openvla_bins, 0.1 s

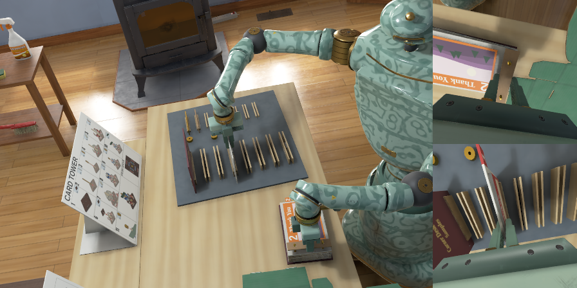R 46 0 1698, 15 71 68, 98 -21 0, 6. L 266 284 1388, 15 72 68, 2 68 -73, 25. Base. Camera 1257, -16 -72 -67

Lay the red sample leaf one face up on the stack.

128 128 128 128 128 128 0 128 129 129 128 128 128 0 128 128 128
